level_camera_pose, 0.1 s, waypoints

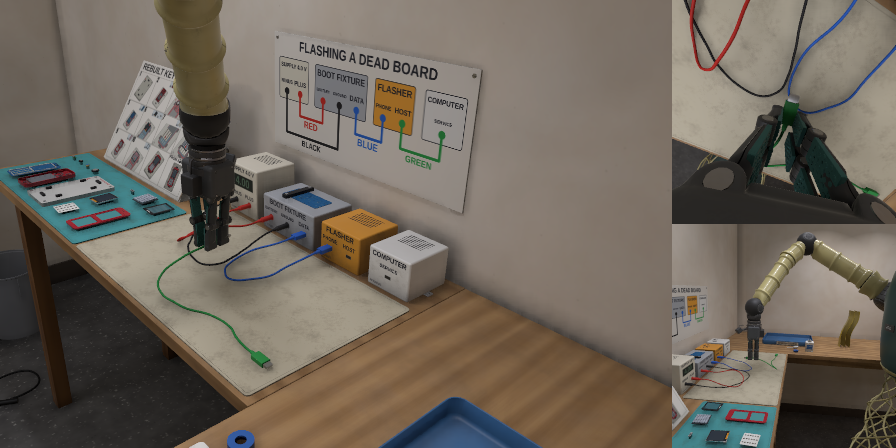R -210 484 997, -1 100 1, 79 1 -61, 15. Camera 1371, 2 41 91, 100 -4 0
R447621499499600501579501439015

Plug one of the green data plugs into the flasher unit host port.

R455621498501600501573500431000
